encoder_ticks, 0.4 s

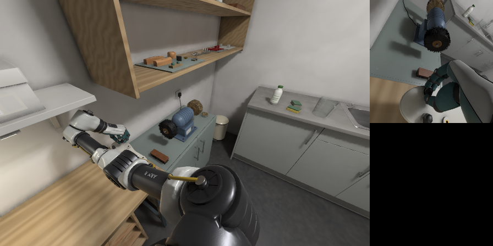R joints 58 10 42 -32 -112 104, 552 -431 1024, 0 -1 -100, -52 -85 1, 11, tips 13 34 124, 23 59 124, 7 60 125, -10 41 57, -22 41 51. Torso joints 417. Base. Camera 29 -84 1535, 31 -74 -60, -92 -39 1
2710,2162,2521,1688,778,3227,11,13,34,124,23,59,124,7,60,125,-10,41,57,-22,41,51,417,0,0,2048

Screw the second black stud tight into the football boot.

2732,2162,2483,1696,769,3270,0,19,48,120,22,54,123,6,51,123,-10,42,56,-21,42,51,417,0,0,2048
